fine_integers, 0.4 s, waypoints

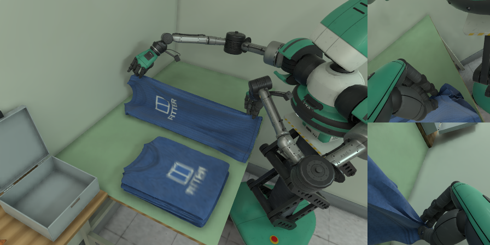R 668 -523 171, 34 -31 -89, 76 65 6, 2, tips 15 28 123, 21 46 124, 4 44 124, -12 46 121, -27 87 110. L 260 -114 169, 0 1 -100, 63 78 0, 1, tips 15 -35 125, 23 -53 126, 2 -51 126, -12 -47 121, -28 -66 109. Base. Camera 856 574 792, -29 -72 -63, -95 32 8
66787,-52319,17100,11357,24221,-1995,228,1514,2777,12343,2070,4570,12406,430,4440,12432,-1211,4650,12105,-2742,8702,10981,26020,-11396,16905,-10443,-29586,-62,138,1478,-3537,12477,2290,-5251,12631,239,-5101,12592,-1248,-4693,12140,-2782,-6639,10933,0,0,0

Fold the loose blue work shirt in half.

69090,-50010,19976,11479,23900,-2044,0,1603,3628,12136,2000,4011,12195,456,4256,12290,-1219,4750,12208,-2743,8991,10861,28230,-9143,19747,-10240,-29641,-112,0,1853,-6550,11078,1957,-3460,11779,434,-4154,12102,-1252,-4780,12196,-2782,-6439,10933,-2,1,3
